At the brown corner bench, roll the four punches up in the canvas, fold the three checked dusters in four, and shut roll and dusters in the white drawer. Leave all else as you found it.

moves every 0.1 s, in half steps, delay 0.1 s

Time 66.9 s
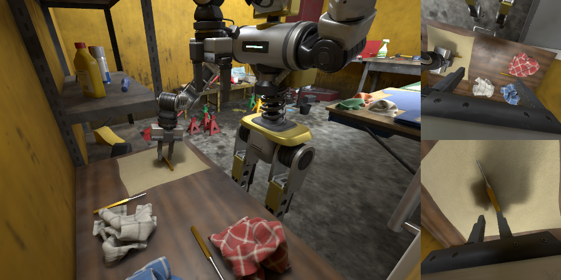C528 R454602408482598488594520528026e474566484 L500533375500600500553500415110e558443351

R484496469490534496500
R484498464490534496500
R481498462491534495500
R479498461491532495500
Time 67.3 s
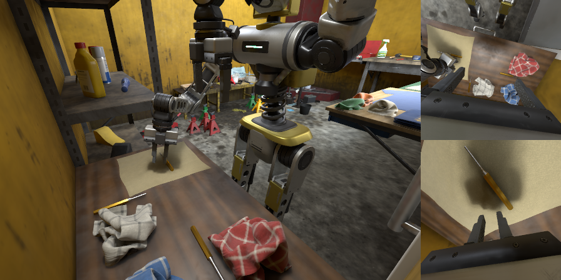C528 R451601402482597486598519505026e475568479 L500533375500600500553500415110e558443351

R479498459490532496503
R478498456492534498500
R477498453492534498500
R476498452490534496500
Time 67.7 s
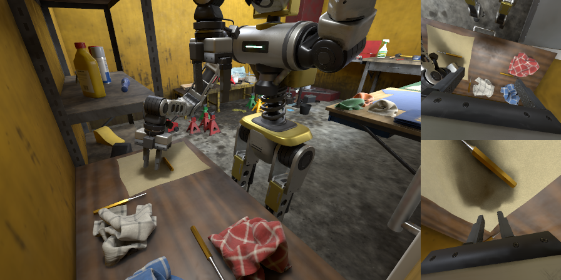C528 R446601392482597485597515479029e476568469 L500533375500600500553500415110e558443351

R476496452490534496500
R476498452490532496500
R473498453490534496500
R473500453490534496500
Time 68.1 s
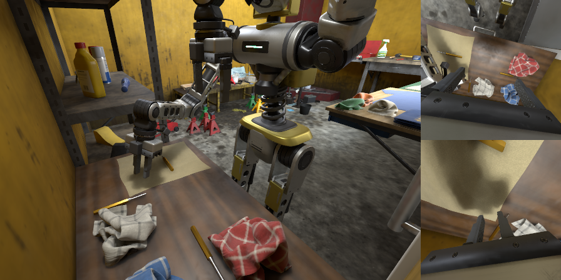C528 R441601382480597483588510454029e477566458 L500533375500600500553500415110e558443351

R473498453490534496500
R473498453490534496500
R474500454490532496500
R475500456492532498500
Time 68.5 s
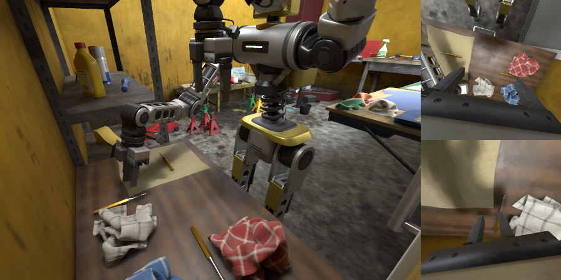C528 R434601370479596481571502430029e478560444 L500533375500600500553500415110e558443351

R474504458497530498500
R473514460499526497500
R475522464502522497500
R482520472501518498500
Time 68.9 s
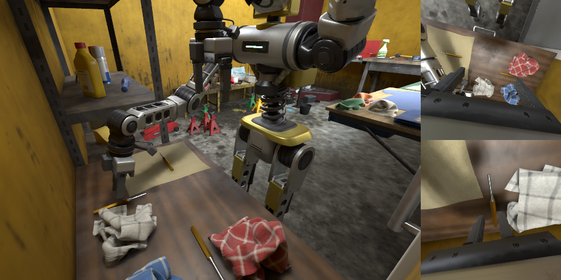C528 R428604361478596485555500417029e477549432 L500533375500600500553500415110e558443351

R489512484500512500500
R494504494
R497500498
hold
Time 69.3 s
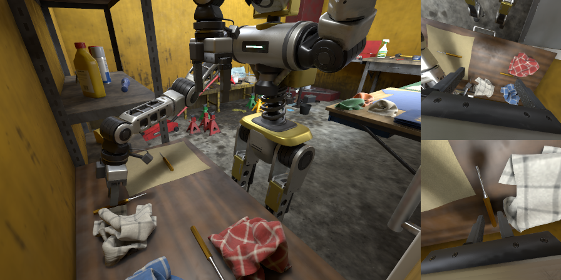C528 R427605359477596487551500414029e477543427 L500533375500600500552500415110e558443351

hold
R500502500
R500508500
R500510500
R500510500
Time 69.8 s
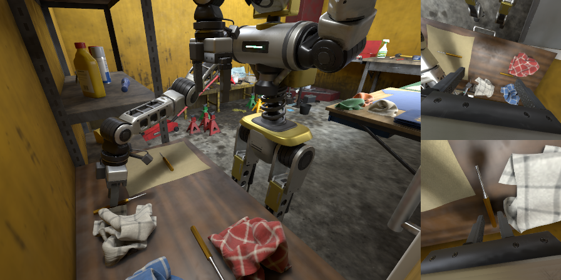C528 R427606359477596487551500414029e477543427 L500533375500600500553500415110e558443351

R500510500
R500512500501500498500
R500512500
R500510500
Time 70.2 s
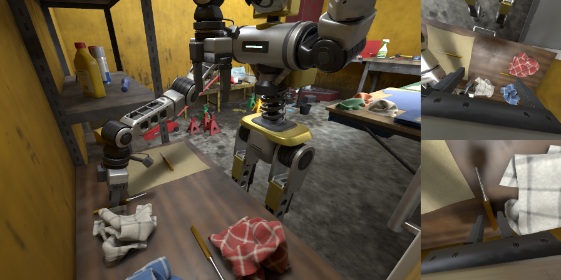C528 R427608359478597487551500414029e477541426 L500533375500600500553500415110e558443351

R500510500
R500508500500498500500
R502506501
hold
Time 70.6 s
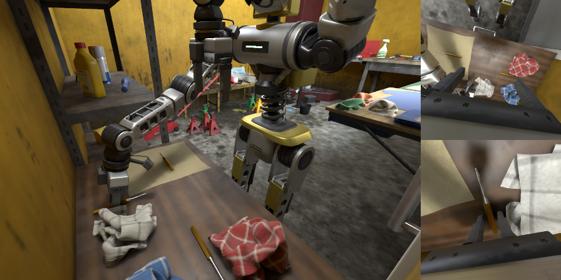C528 R427611359478597487551500414029e478540425 L500533375500600500553500415110e558443351

hold
hold
R498500499500500500485
hold
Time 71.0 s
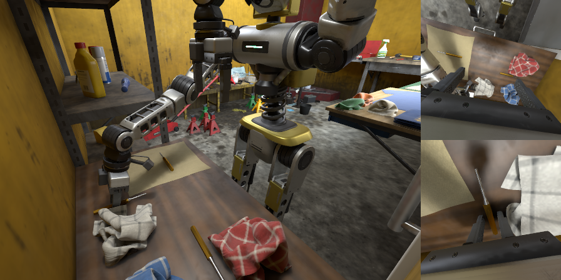C528 R427611359478597487552500414029e478540425 L500533375500600500553500415110e558443351

hold
hold
R502500501500500500486
hold
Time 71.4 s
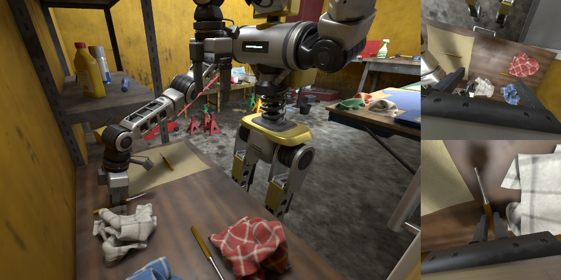C528 R427611359478597487552500414014e478540425 L500533375500600500553500415110e558443351

hold
hold
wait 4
R502484504499500502500
R505468510497496505500
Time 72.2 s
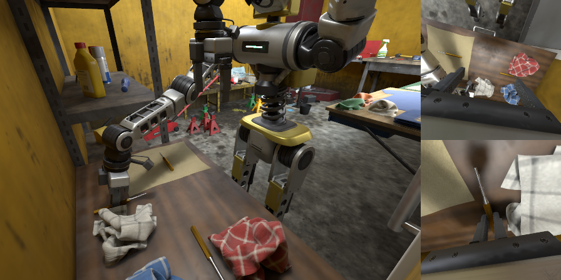C528 R427610359478597487552500414013e478543427 L500533375500600500553500415110e558443351

R512464519496490507500
R518466528498484508500
R524474534500476507500
R528486538502468504500
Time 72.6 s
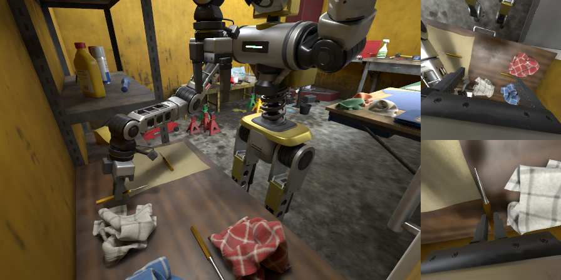C528 R429604363474595483557501418013e478554436 L500533375500600500552500415110e558443351

R532494543503464502500
R533494549502464504500
R536494553504464505500
R536494555504464505500
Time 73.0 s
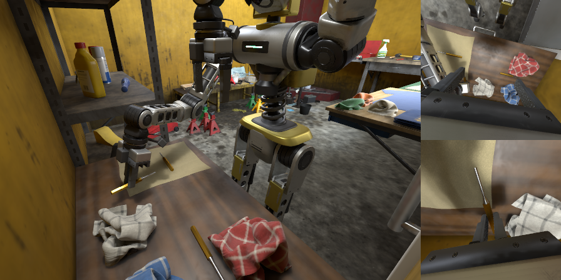C528 R436601373476595478576504435013e479564449 L500533375500600500553500415110e558443351

R537496558502464504500
R537496558502464504500
R537498558505464503500
R535498557505462503500
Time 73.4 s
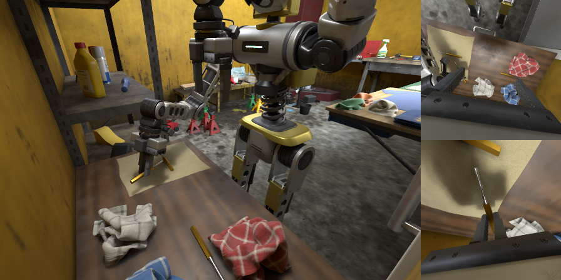C528 R445600386479594474590509458013e480570464 L500533375500600500553500415110e558443351

R534498556502462504500
R532498555502464504500
R530498551504464505500
R528500546504464505500
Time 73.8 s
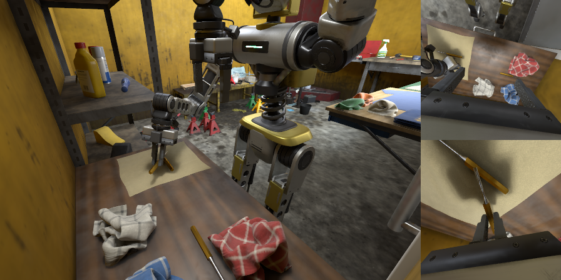C528 R452600398484594471598512485013e481571479 L500533375500600500553500415110e558443351

R523500542503464502500
R520502540504464500500
R518506539504466500500
R518510539506466499500
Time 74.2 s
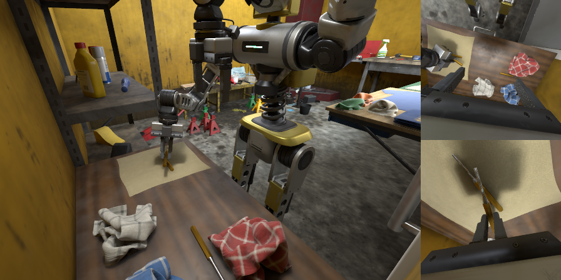C528 R458600408489595470598515513013e479569491 L500533375500600500553500415110e558443351

R516512536506464499500
R513516529506464499500
R509520520504470498500
R504522512504476498500
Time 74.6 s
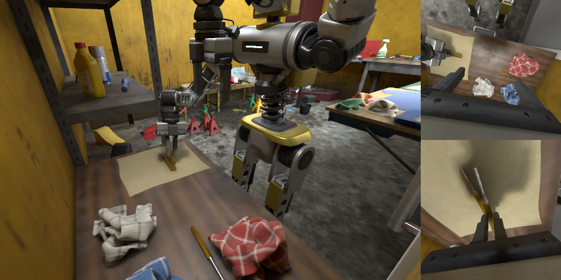C528 R461603416498596473591513539013e478566499 L500533375500600500553500415110e558443351

R503522507503486499500
R502518501
R500510500
hold
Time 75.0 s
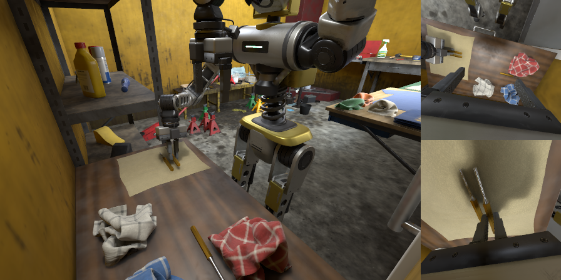C528 R462607417502597474586512550013e478565501 L500533375500600500553500415110e558443351

hold
hold
R500502500
R500504500
R500504500
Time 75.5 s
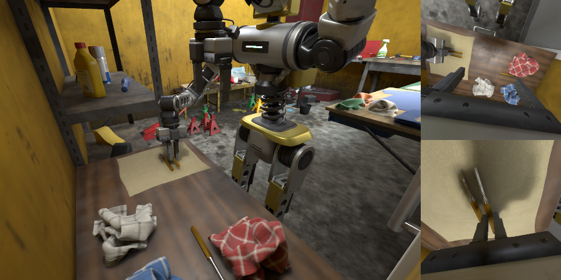C528 R462608417502597474586512550013e478565501 L500533375500600500553500415110e558443351

R500504500
R500506500
R500506500
R500504500
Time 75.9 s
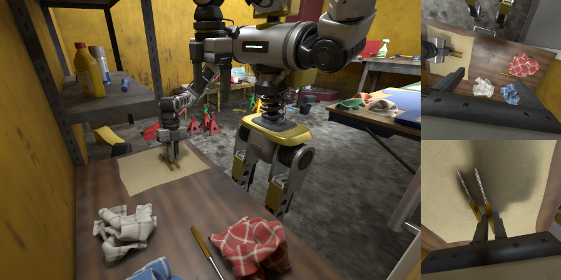C528 R462610417502597474586512550013e478566501 L500533375500600500553500415110e558443351

R500504500499498502500
R500504500
R500504500
R500504500
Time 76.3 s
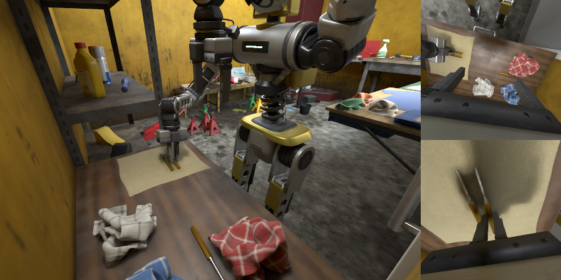C528 R462610417501596473585513550013e479566501 L500533375500600500553500415110e558443351

hold
hold
R500500500
hold
R500500500
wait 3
R500500500500500500509
hold
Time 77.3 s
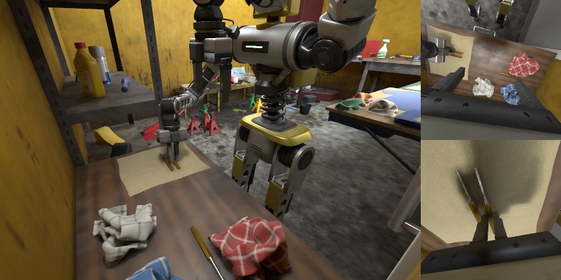C528 R462610417501596473585513550013e479566501 L500533375500600500553500415110e558443351

R500498500502500501510
R502494501502500501506
R502480504
R501460510
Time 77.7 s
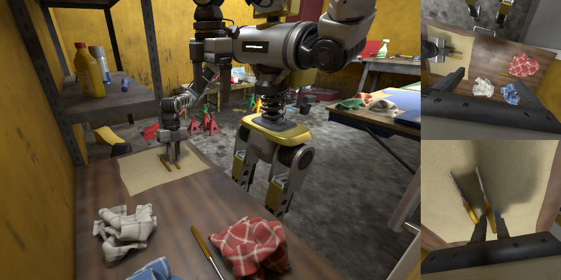C528 R462609417501597474585513550020e478566501 L500533375500600500553500415110e558443351

R502460520502504501508
R502480532506508506500
R500496549508510510514
R500502568512512512500
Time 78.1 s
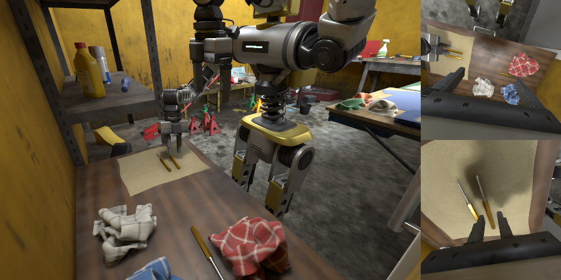C528 R462603425495597478587515547035e478563507 L500534375500600500553500415110e558443351

R500506584512512512507
R499508600512512512500
R499508600510512511503
R500508584509510508500
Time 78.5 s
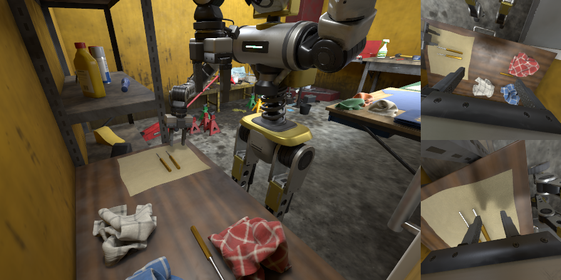C528 R462604443486598486590519540045e481556519 L500533375500600500553500415110e558443351

R500506554
R500502523502502501500
hold
hold
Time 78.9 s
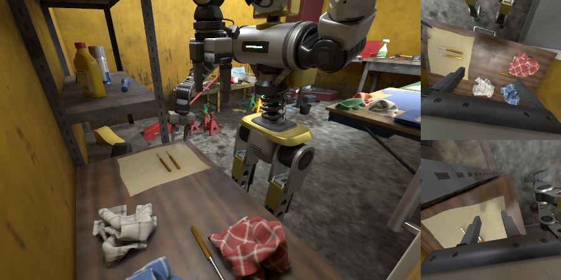C528 R462605452483598489590520538045e483547530 L500533375500600500553500415110e558443351

hold
L499500502
L498502503502496501500
L495506509505492503500
L491508511508488502500e493508489
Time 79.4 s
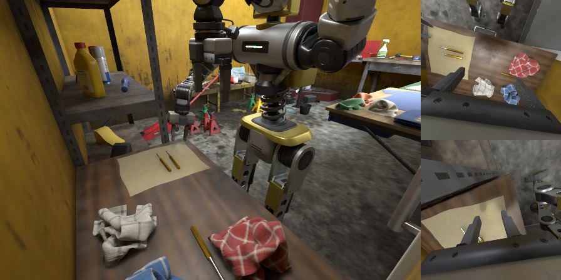C528 R462605452483598489590520538045e483547529 L499534376499600501554501416110e558443351

L489510514510484504500e490512482
L486512519511480505500e488514481
L484512526514476504500e487516480
L479512530518470504500e485518479
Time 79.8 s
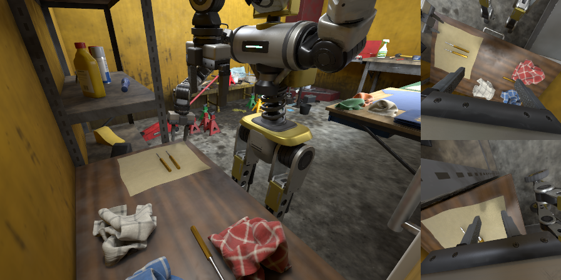C528 R462605452483598489590520538045e483547529 L497536379496600508565509424110e556445348

L478514531521466504500e484520476
L476514535525462501500e483524473
L476512539528460501500e483528471
L473510540531456500500e484532469
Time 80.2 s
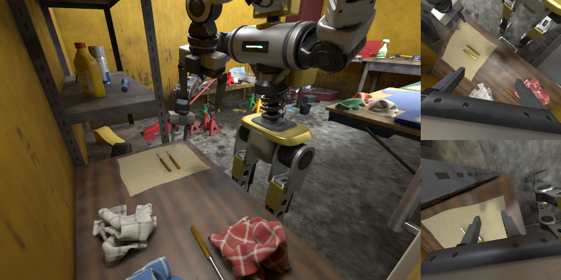C528 R462605452483598489590520538045e483547529 L492539387490597523582521447110e552449343

L472508542534452498500e483536466
L471506543539448494500e483540466
L468504544541444490500e483542466
L467500543543442487500e483546466
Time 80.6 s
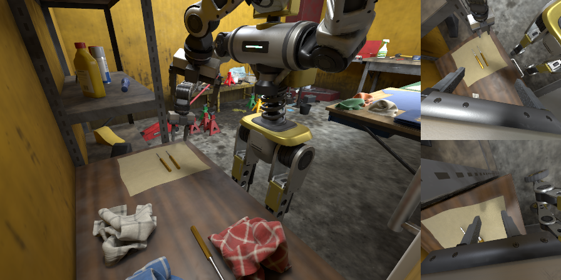C528 R462605452483598489590520538045e483547529 L485541396481588543596527488110e548457336

L464494539548440483500e486548466
L465492535553438479500e489552465
L462488531555438475500e490556466
L460484527559438473500e492558467
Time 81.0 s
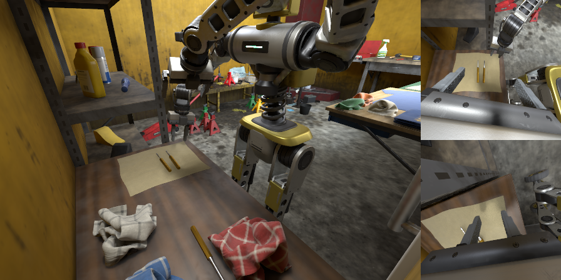C528 R462605452483598489590520538045e483548529 L477539405466570563589502545110e544470327

L459480521564438469500e494560468
L457476516569438465500e495562471
L454472509575440462500e498562473
L451464503581440460500e499566476
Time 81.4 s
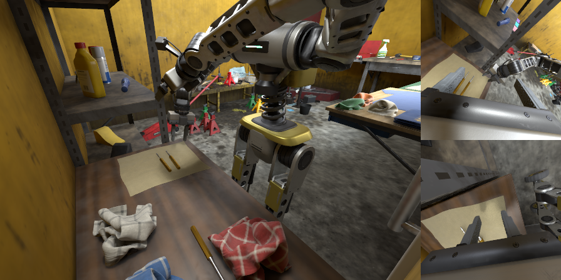C528 R462605452483598489590520538045e483547529 L467534409449545573555451568110e543483321

L448456494585442461500e498572480
L444448484592444461500e499572483
L440444472602444460500e498570487
L436444456610444459500e494574494
